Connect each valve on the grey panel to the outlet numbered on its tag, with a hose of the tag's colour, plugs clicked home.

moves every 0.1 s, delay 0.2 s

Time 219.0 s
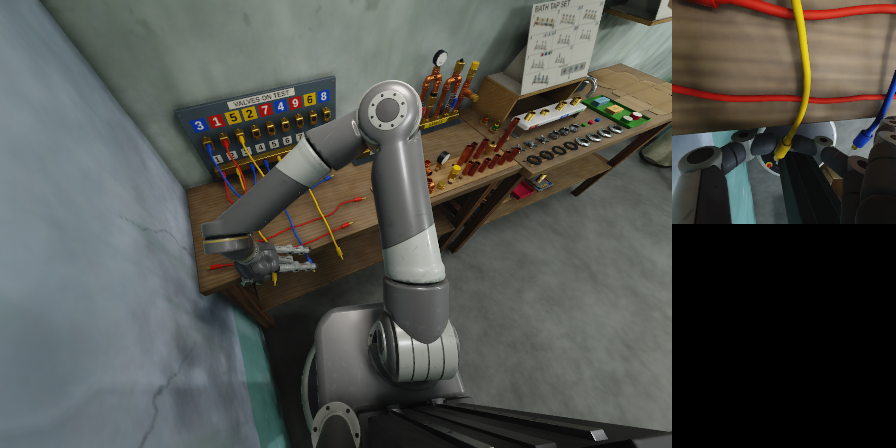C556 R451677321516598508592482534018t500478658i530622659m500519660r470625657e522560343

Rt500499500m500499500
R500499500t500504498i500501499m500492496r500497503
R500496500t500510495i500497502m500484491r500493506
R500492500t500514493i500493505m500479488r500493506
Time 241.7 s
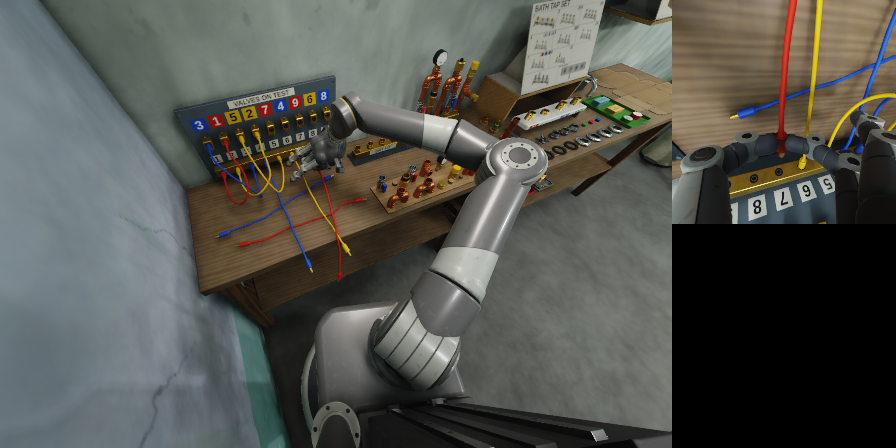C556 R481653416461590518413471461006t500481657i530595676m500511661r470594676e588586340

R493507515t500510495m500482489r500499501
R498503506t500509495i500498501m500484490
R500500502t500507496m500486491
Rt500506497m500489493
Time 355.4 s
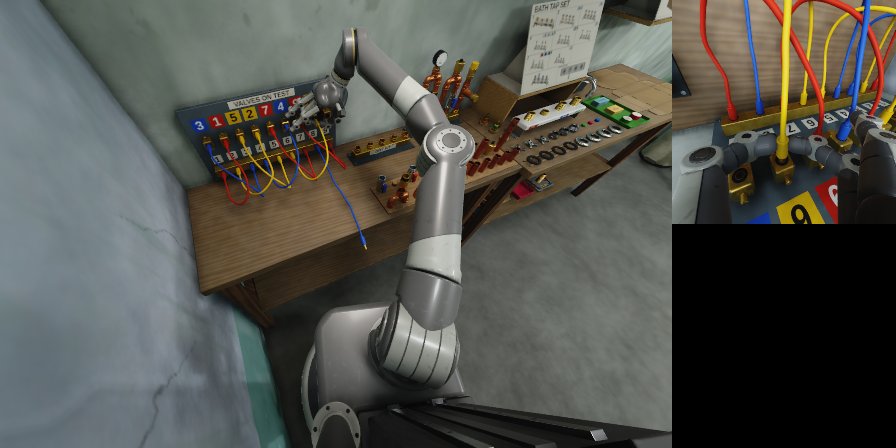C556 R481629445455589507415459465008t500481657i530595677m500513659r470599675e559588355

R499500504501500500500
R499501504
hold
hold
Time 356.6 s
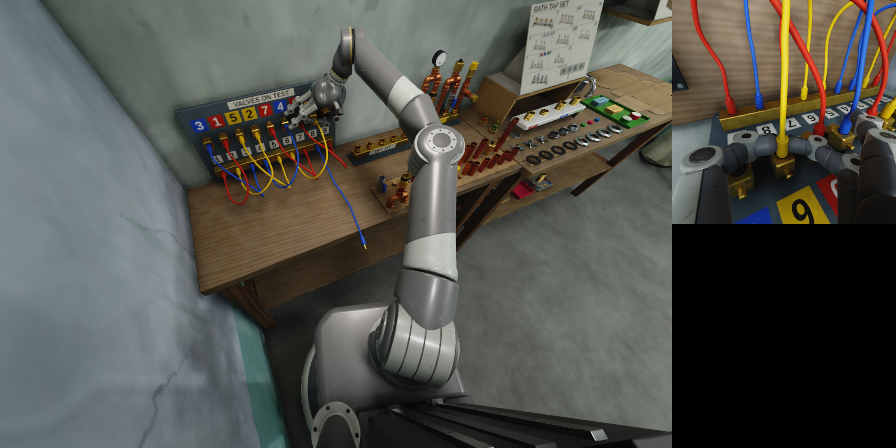C556 R479628448454588507416459466008t500481657i530595677m500513659r470599675e554589357

R497500505t500509496m500486493
R498500501t500503499m500495498
R498500501t500499500m500501500
R498500501t500498500m500502500
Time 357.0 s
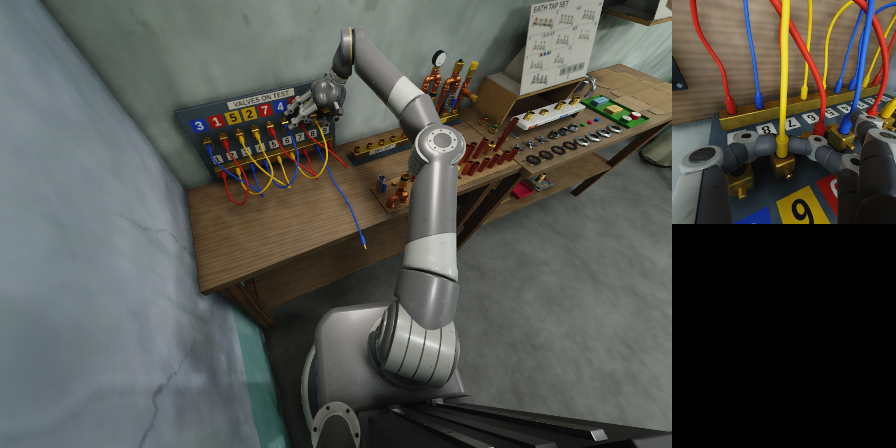C556 R479628448454588508416459465008t500481657i530595677m500512659r470599675e555589357

R499500502t500497500m500503500
Rt500496500m500504500
Rt500495500i500515492m500507500r500507496
Rt500498500i500522487r500517489
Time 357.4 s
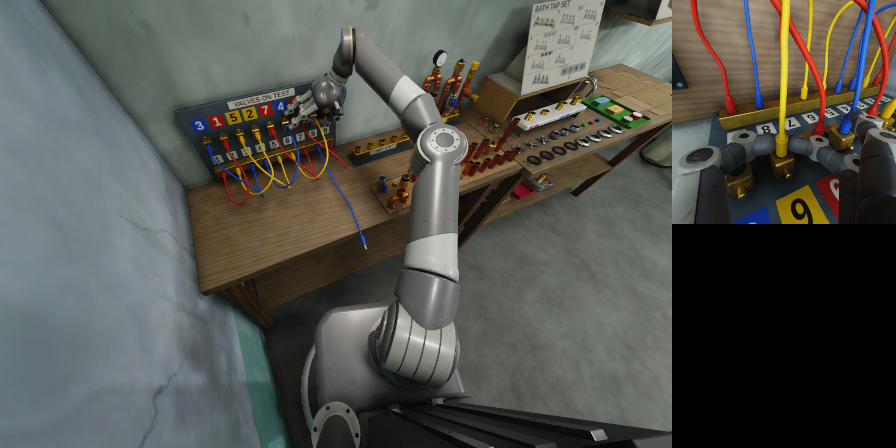C556 R480628447454589508416459465013t500478657i530595677m500515659r470599675e555588356

R500500499i500522486m500505501r500520487
R501499495t500499501i500515489m500504501r500518487
R504497491i500509492r500512490
R508492485i500506495
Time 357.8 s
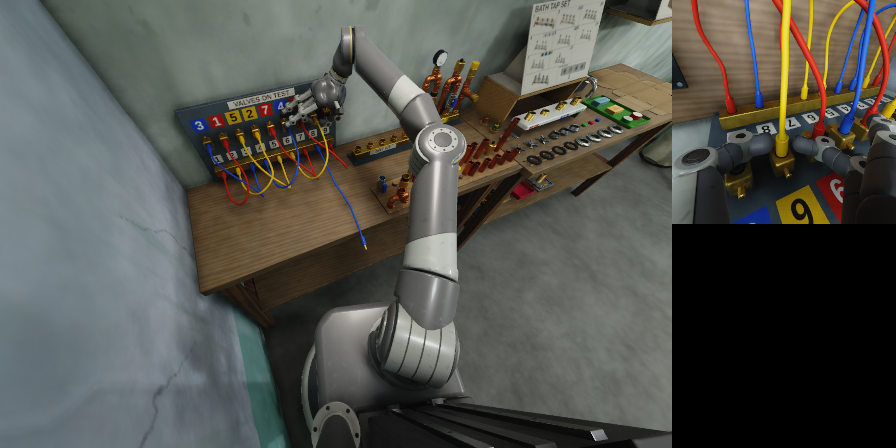C556 R480628447454589507416459465023t500475657i530614666m500521659r470613666e555588356

R512487479e526493490
R516479474500500498500i500502498r500504496e528488485
R518474472501502497500
R518477469500507496500r500504496
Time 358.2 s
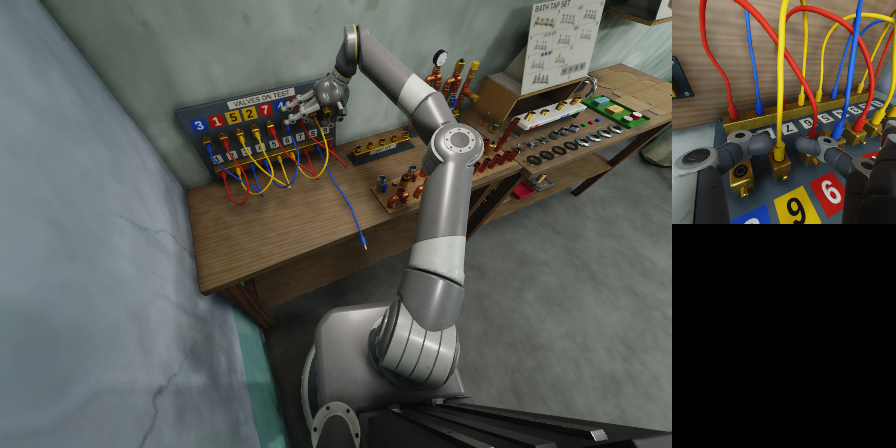C556 R483625441454589508415460465027t500474658i530624657m500524660r470622660e564586353

R519484466499514496500
R518493464498521497500i500501500e537487472
R517499462498526498500e535490472
R516503462497528499500
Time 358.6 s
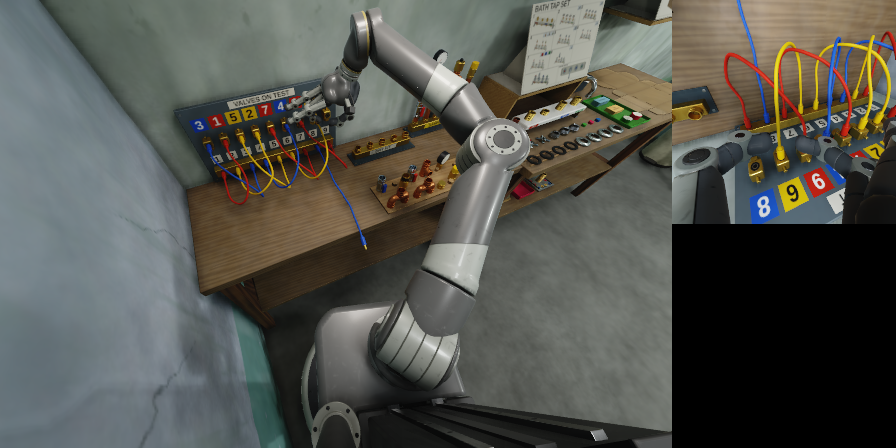C556 R491616427461591514410465475027t500474658i530624657m500524660r470622660e578577343

R515503461497529499500
R514504462497529499500e518484472
R514506464496529499500e513486476
R513508468496529499500e509486480
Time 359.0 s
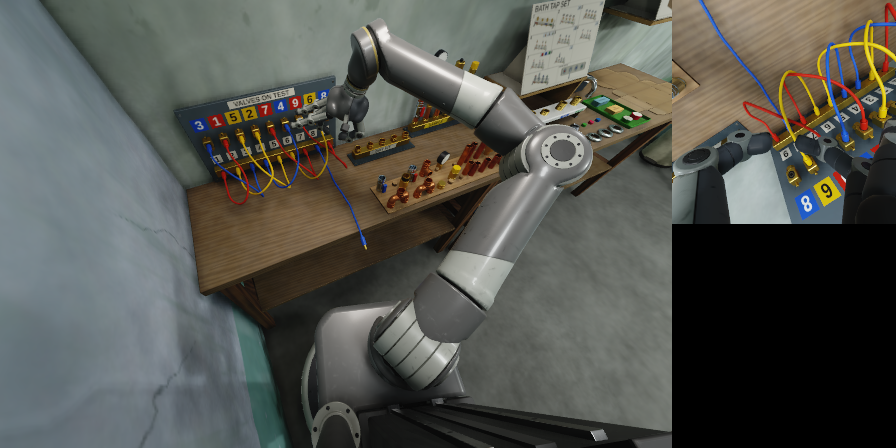C556 R498616411471592526407467516027t500474658i530625657m500524660r470622660e592571329

R512510471496529499500
R511512472496529500500
R510512474497528500500
R510512474497528501500e500491489
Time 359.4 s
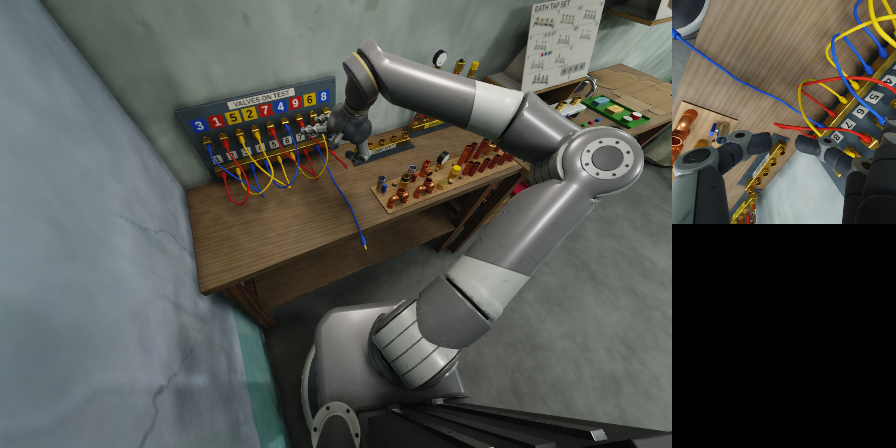C556 R505620396486594532424469557027t500474658i530625657m500524660r470622660e596565320

R510512473497529501500e500493491
R511513473497529501500e499493492
R510513473497529501500e499493493
R510512473497529501500e499494494
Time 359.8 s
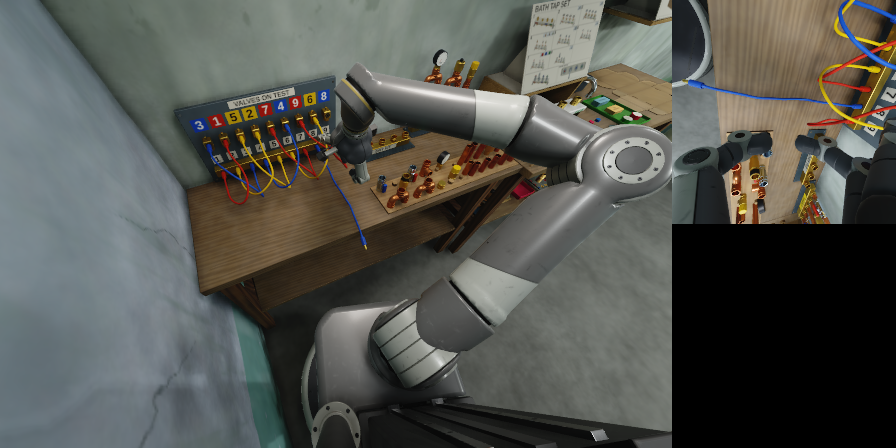C556 R509625384498595531456471585027t500474658i530625657m500524660r470622660e597560314

R510512474497529502500
R510513474498528502500
R510513473498528502500
R510513474498529502500e504501497
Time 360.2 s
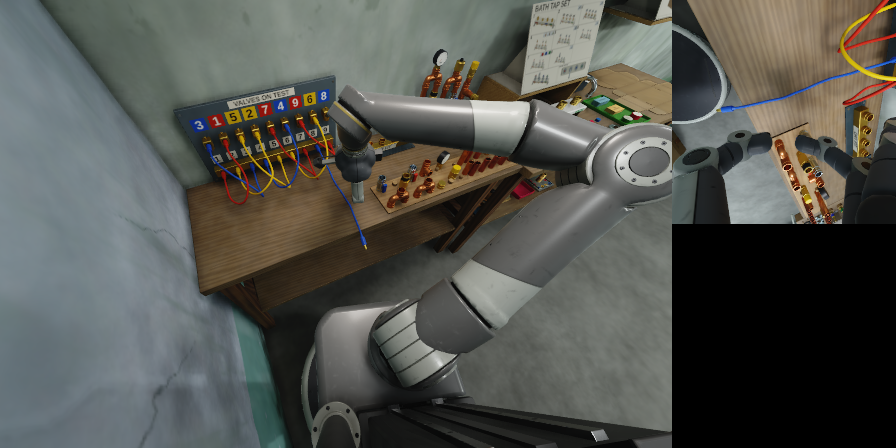C556 R514631372509596526499474597027t500474658i530625657m500524660r470622660e597558311

R510514476499529502500e505504500
R508517479499529503500
R506519481499529503500
R505521484499529502500
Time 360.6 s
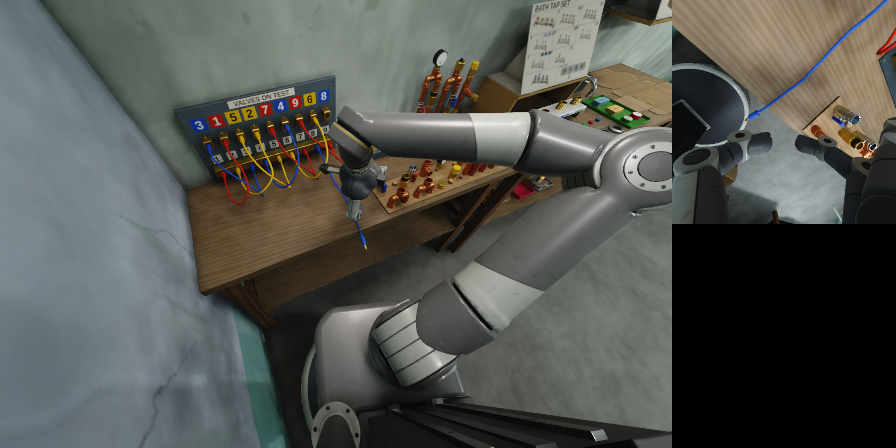C556 R519637360516597519541476588027t500474658i530625657m500524660r470622660e598558309

R505522485500528502500e504510507
R505522485501528503500e507514506
R505522485501528503500e506514506
R503525487500524502500e505514508
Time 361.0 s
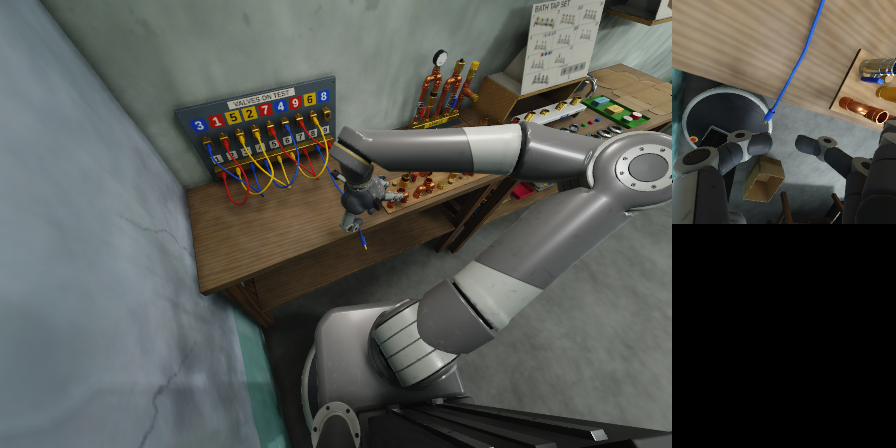C556 R522646353519598511576479561027t500474658i530625657m500524660r470622660e600562311

R502527490500518501500e504515510
R502524495501510501500
R501518498
R500509500500500500500
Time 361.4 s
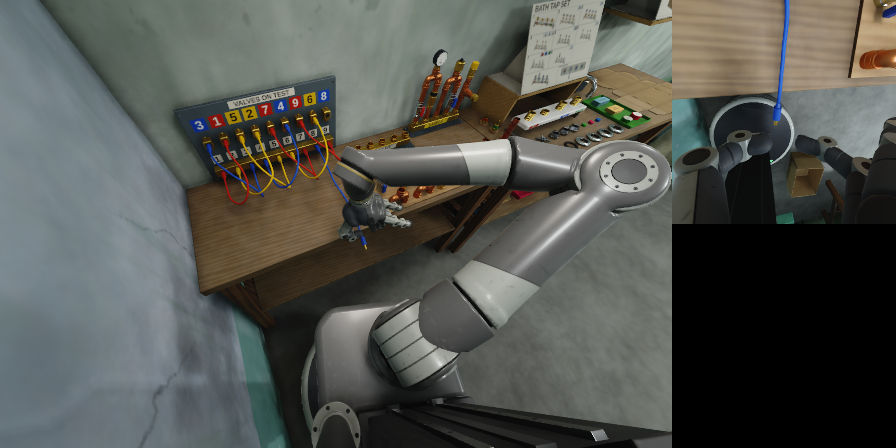C556 R523657347518598505594481529027t500474658i530625657m500524660r470622660e602568314

hold
hold
hold
R500500500
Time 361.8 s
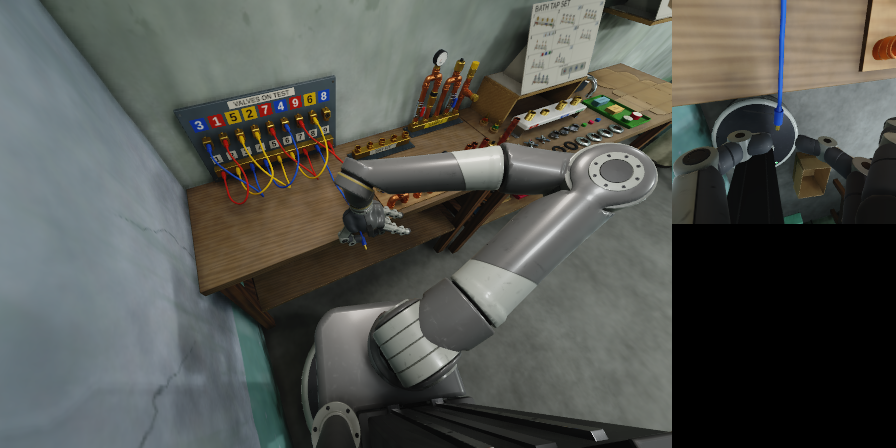C556 R523662346518598505595481527027t500474658i530625657m500524660r470622660e603570316

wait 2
R498510503498502500500
R496521506496503499500
R496525509496503499500
R498524509497503500500e495515517
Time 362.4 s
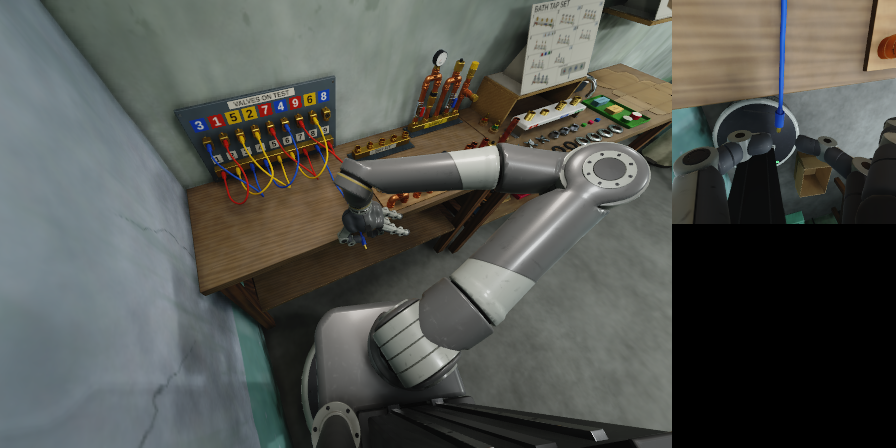C556 R523665347518598502595482525027t500474658i530625657m500524660r470622660e602571318

R500519507e499514512
R501513505e500509506
R501506502
hold
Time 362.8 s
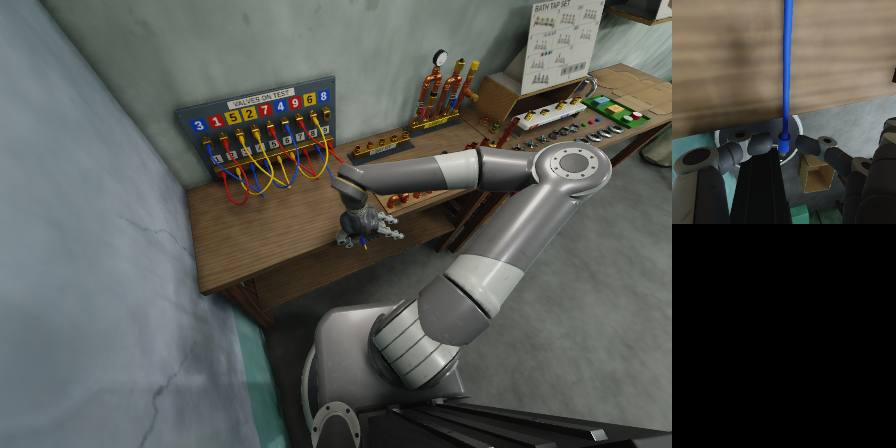C556 R522675350519598498596482523027t500474658i530625657m500524660r470622660e599577325

R500500500
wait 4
R500499500501500500500t500505500m500495500r500503497
hold
R500499499501500500500t500505500m500495500
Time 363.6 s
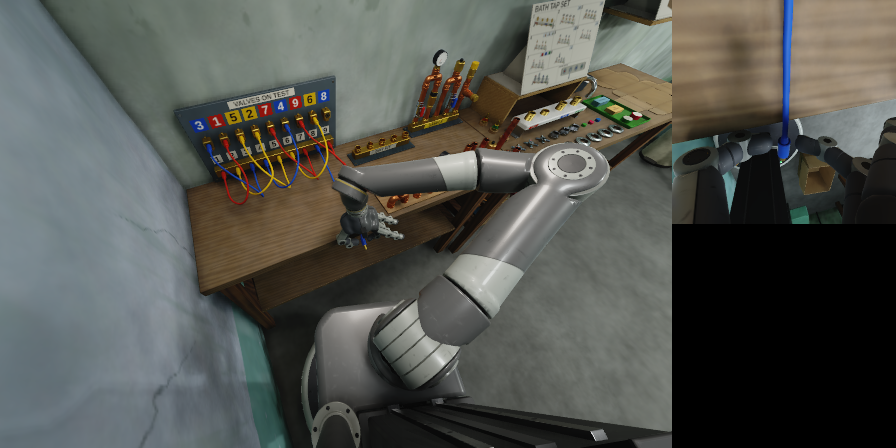C556 R522676351519598498596482523027t500474658i530625657m500524660r470622660e600578326

Rt500504500m500495500
Rm500495500
Rt500503500m500495500
Rt500504500m500495500
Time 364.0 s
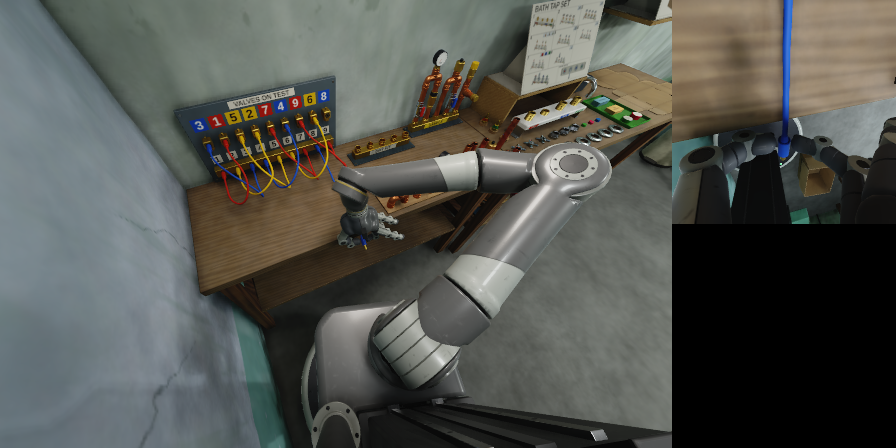C556 R522676351519598500596482523016t500479658i530625657m500518660r470621660e600577325

Rt500501498m500496498
R500497500t500506495i500496503m500489493r500500499
R500492500t500510493i500492506m500482488r500497503
R500485500t500511493i500493506m500482488r500494505
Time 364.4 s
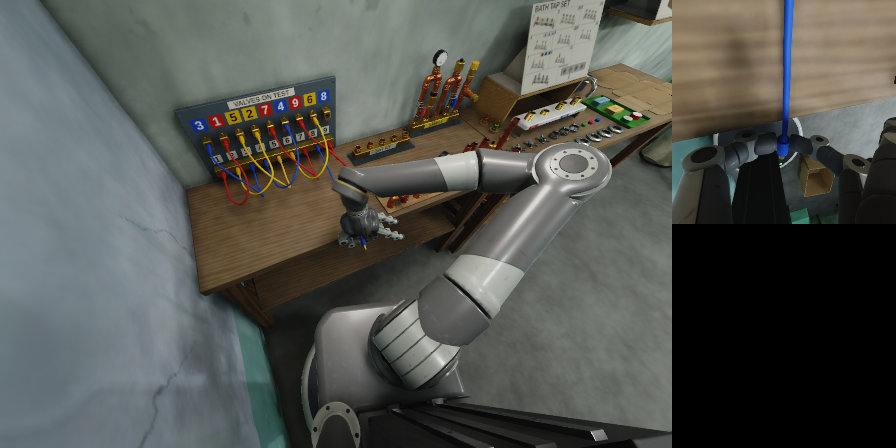C556 R522676351519598500596482523011t500481659i530625657m500515661r470621661e600577325

R500477500t500512494i500492506m500481489r500494505
R500467500i500492506r500493505e502485487
R500460500500499500500i500492506m500481490r500494504e501483484
R500459502499496500500i500492505r500496503e499481484
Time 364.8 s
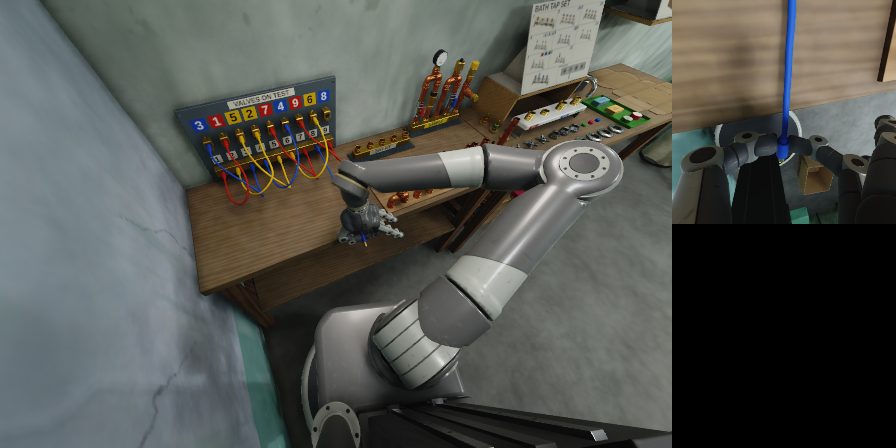C556 R522669351519598500596482523008t500482656i530617664m500513658r470615666e600573323

R500461504499492499500i500492505r500495503e496480486
R500467507499484498500i500493504
R501473509498477497500i500493504r500498501
R501477510498474497500i500494503r500497501
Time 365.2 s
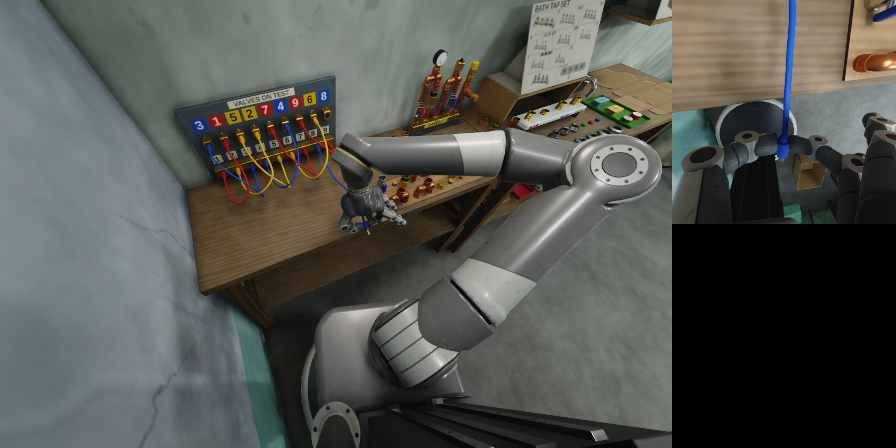C556 R522652351519598501594482529008t500482657i530606671m500513659r470608670e600565316

R501478511499472497500e494486491
R501478511499472496500i500496502m500481489r500496502e495488492
R500479512499472496500i500496502r500494503
R499484513500472496500
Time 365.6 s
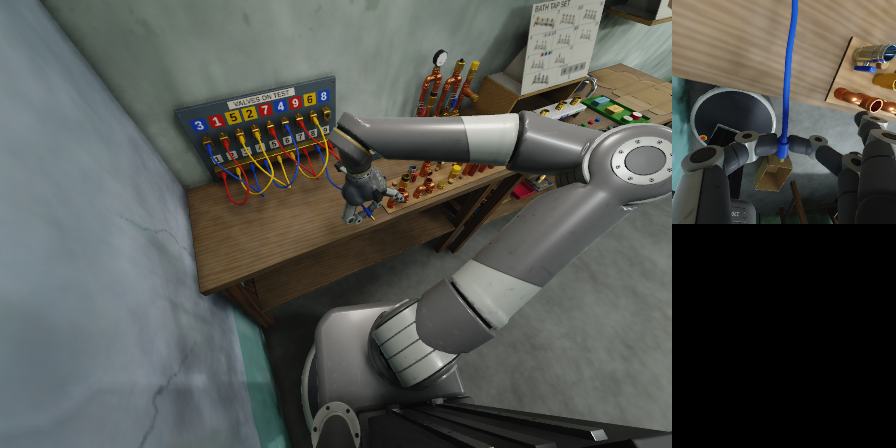C556 R523641356522597507575479563008t500482657i530599674m500513659r470603673e597558311

R499488516501472496500
R497493519501472497500r500497501
R496498520501472497500e502503502
R496500521502472497500e504506503
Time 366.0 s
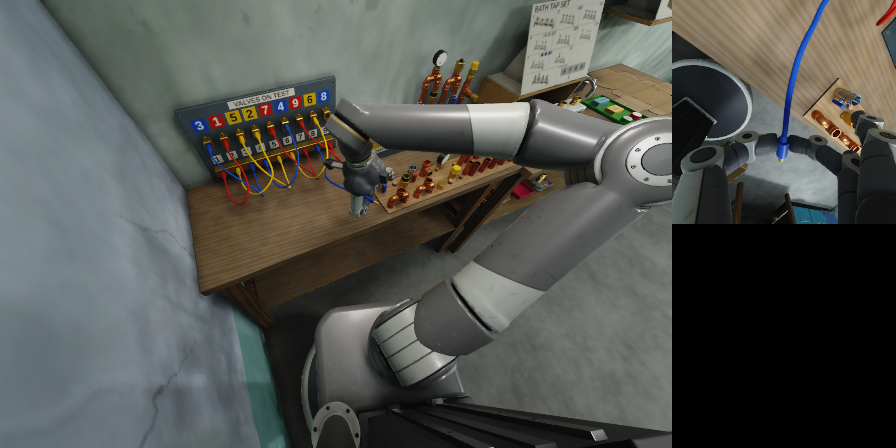C556 R523633362523596516540476588008t500482657i530596676m500513659r470598675e595553307

R496500522502472497500e505506502
R496499521503472497500e507507501
R495499521503472498500
R496497521503472498500
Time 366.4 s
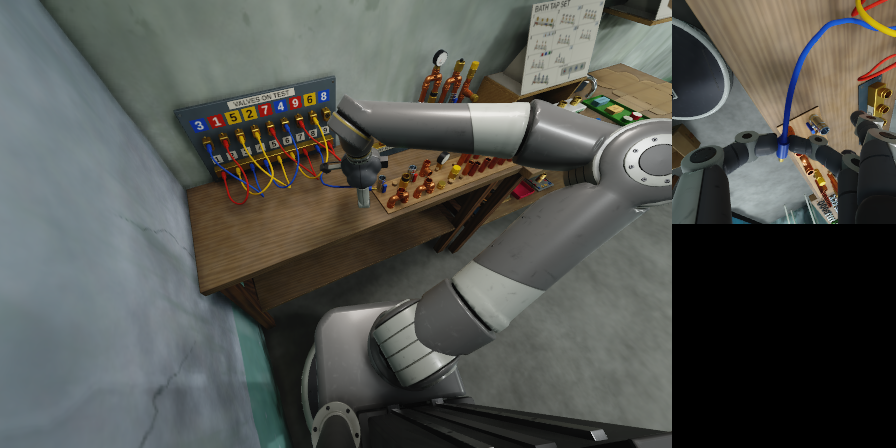C556 R521632372518595527498473596008t500482657i530596676m500513659r470595676e596555308

R496495522503472499500
R496493522504472499500
R496492521504472499500e514518500
R496491521504472500500
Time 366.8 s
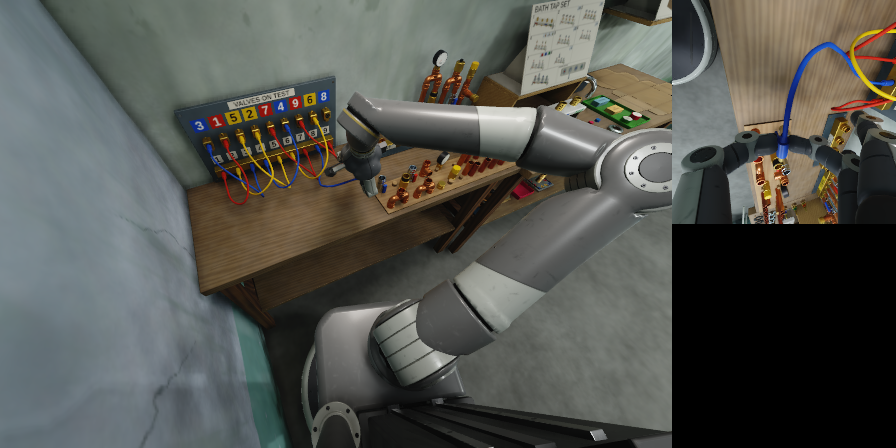C556 R519631382507593536456470585008t500482657i530596676m500513659r470596676e599559308

R496492522504472500500
R496492523504472500500
R494491525503471501500
R493491528503472502500e506524515
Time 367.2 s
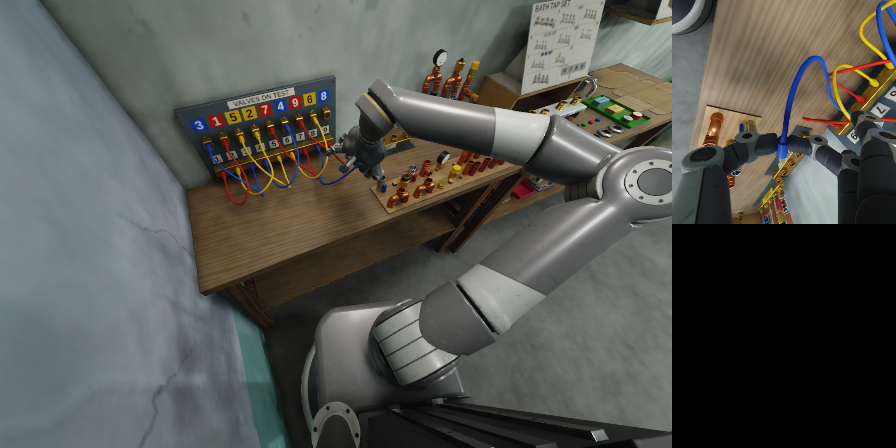C556 R516627391491591541425467557008t500482657i530596676m500513659r470596676e605566309

R492491530504472502500e502525520
R491490532504472502500e497522523
R491489533503472502500e491519526
R491490533503472502500e486518529
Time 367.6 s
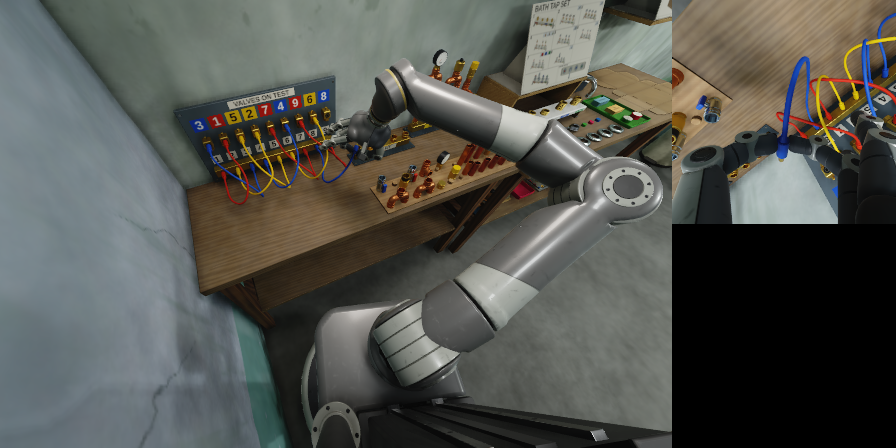C556 R513623404472588537409463518008t500482657i530596676m500513659r470596676e607575315

R490492533503473503500
R490495532503478503500
R489501531502484501500
R488507529501491500500
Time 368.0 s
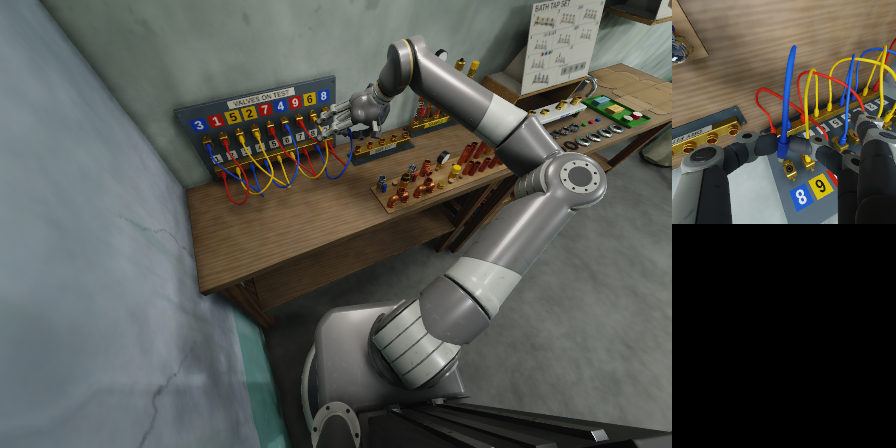C556 R508619418455586524411460477008t500482657i530596676m500513659r470596676e601583327

R488512526e481509520
R491510520
R495507513
R497503506
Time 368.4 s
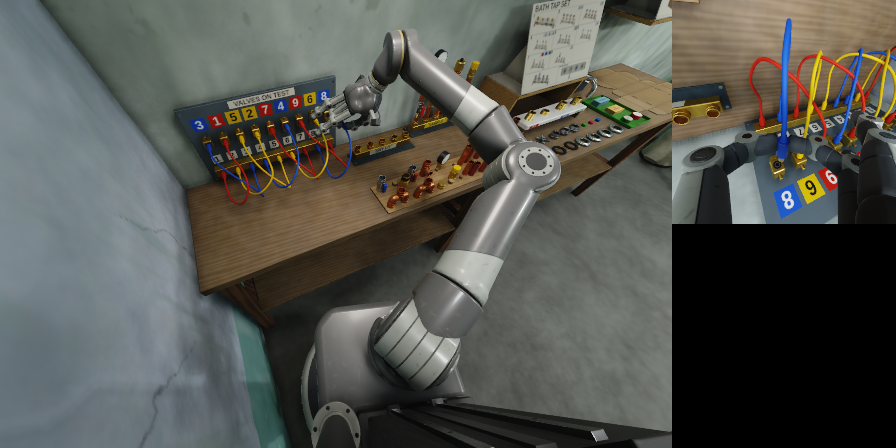C556 R503621431450585518417459463008t500482657i530596676m500513659r470596676e591586339

hold
hold
hold
hold
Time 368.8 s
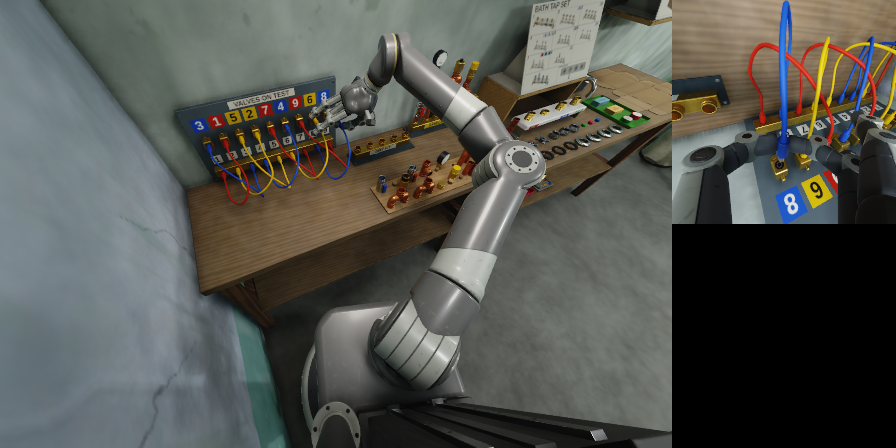C556 R502624434451585518416459463008t500482657i530596676m500513659r470596676e588587341

hold
hold
R497502507499499500500
R493503514498498500500
R489505521497497499500
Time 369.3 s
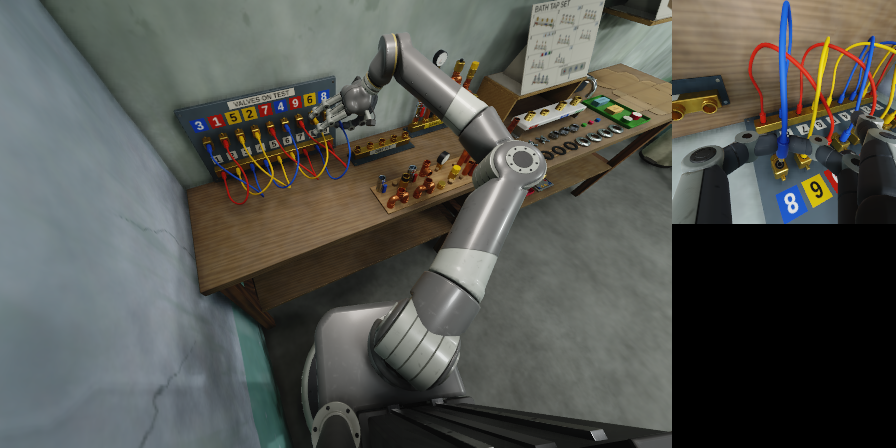C556 R502623435451585518416460463008t500482657i530596676m500513659r470596676e588587341

R488506524497497498500
R488507521
R490507516499499499500
R493505511
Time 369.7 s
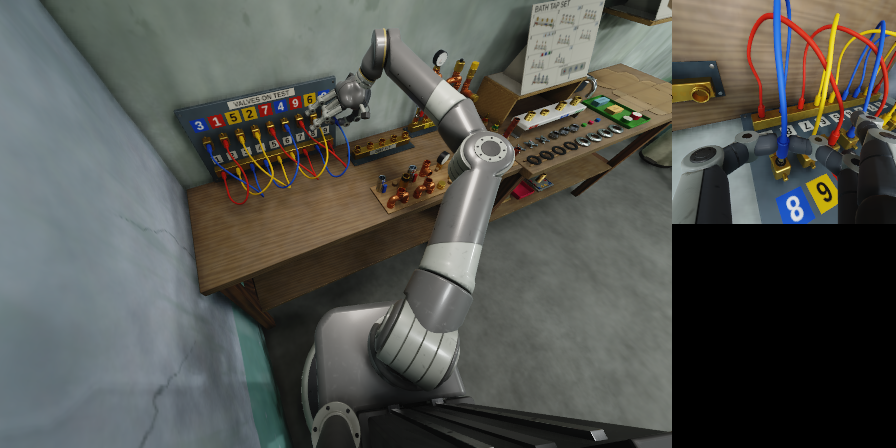C556 R497626444451586512418459461008t500482657i530596676m500513659r470596676e576587348

R493504509
R495504507e492506505
R496502506
R497500506
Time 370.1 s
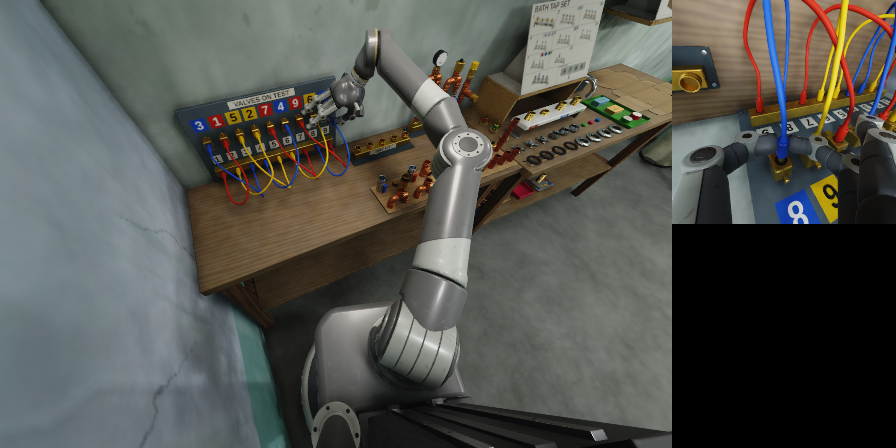C556 R494628449452587511418459461008t500482657i530596676m500513659r470596676e567588352

R497499506
R497499507
R498500505t500511495i500499500m500480488r500499500
R498499504
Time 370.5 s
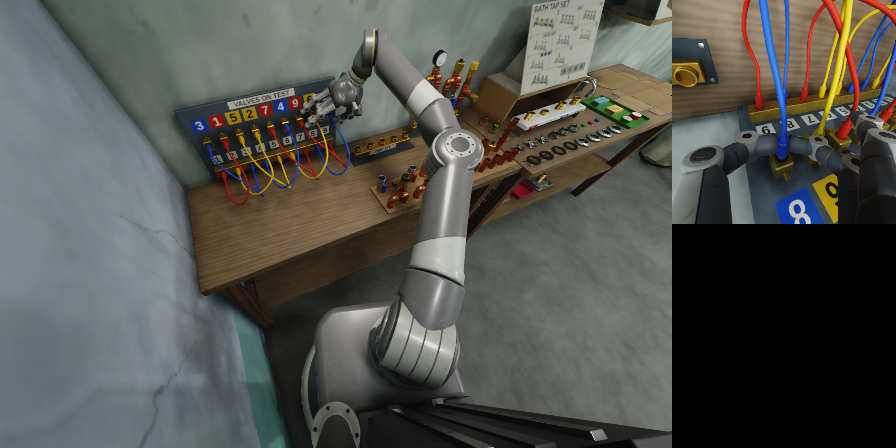C556 R493629451451587511418459461008t500482657i530596676m500513659r470596676e564590354

hold
hold
R498500505
R496500506
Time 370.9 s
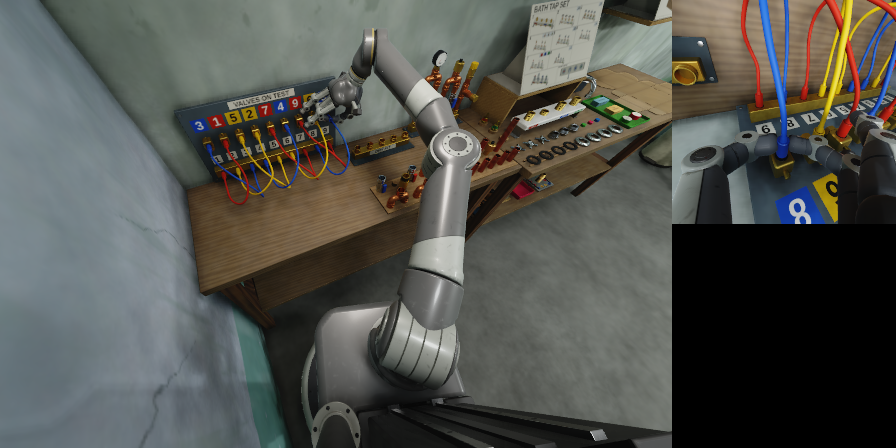C556 R492628452451587512418459461008t500482657i530594676m500513659r470594676e563590355

R496500509t500511494m500481489
R496501511
R496500509
R496499510501500500500
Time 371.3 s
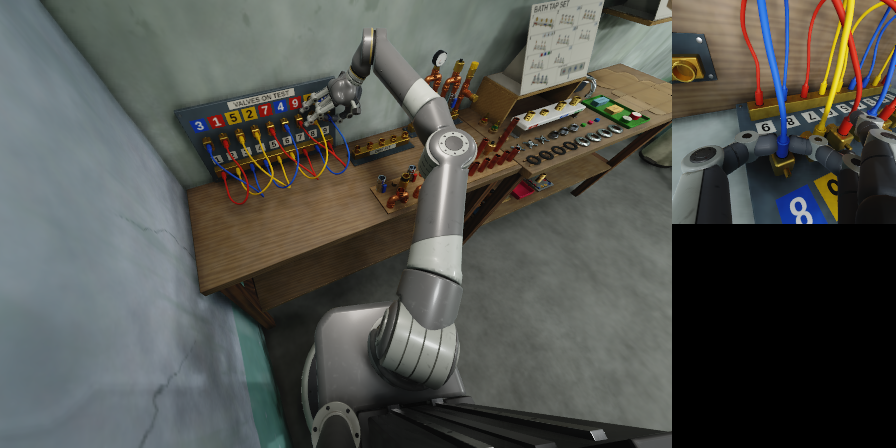C556 R492629453451587511418459461008t500482657i530594676m500513659r470594676e561590355

hold
hold
R497500505t500506497m500490495
R499500501t500500499m500499500
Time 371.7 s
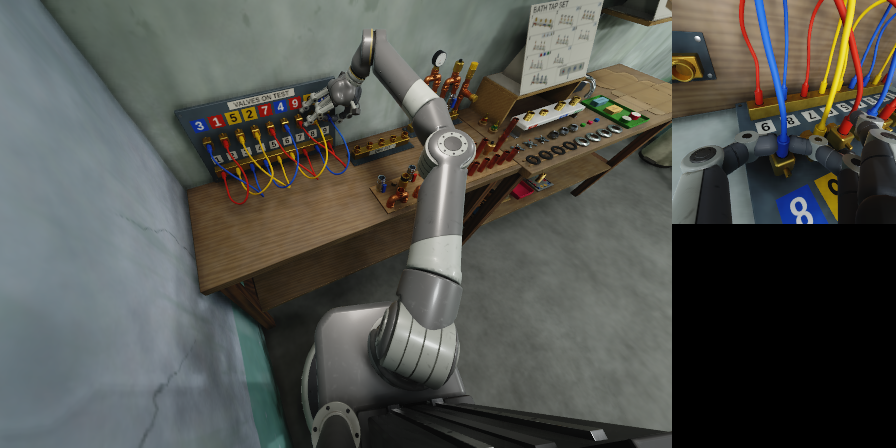C556 R491629454451586512418459461008t500482656i530594676m500513659r470594676e560590356

R499499501t500499500m500501500
R499500502t500498500m500502500
R499500502t500497500m500503500
Rt500495501i500509496m500506500r500509496
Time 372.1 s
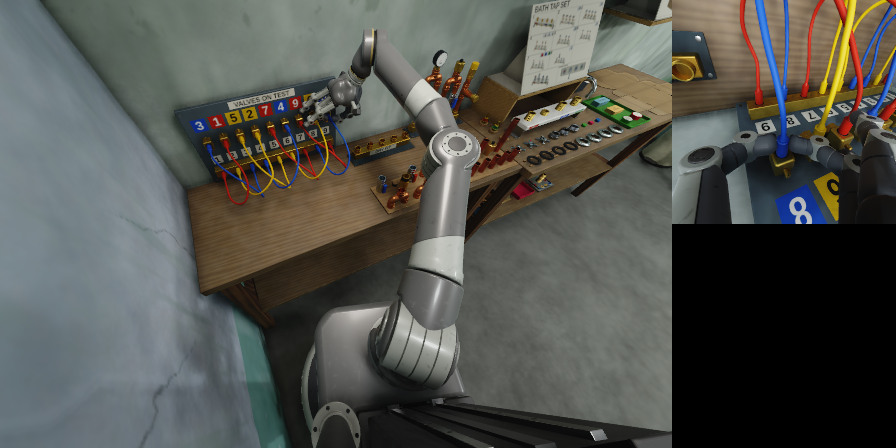C556 R492629453451586513418459461011t500480657i530594676m500515659r470594676e562590355

Rt500495501i500519490m500506501r500516491
Rt500498501i500519489r500517491
Ri500515490r500516490
Ri500511491r500513491
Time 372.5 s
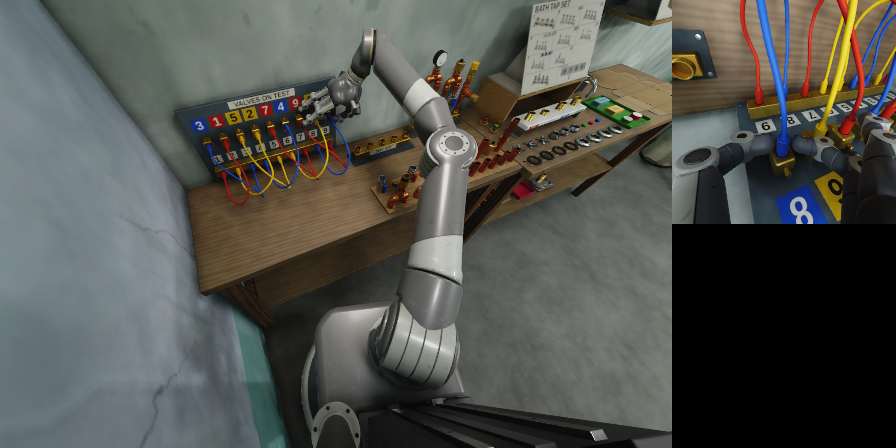C556 R492629453451586512418459461021t500476657i530608670m500520660r470605671e561590355

R501499497t500493501i500510492m500508500r500511491
R503498493t500486503i500507494m500516504
R506494488t500483511m500523517
R510490482t500482517m500516517r500502498
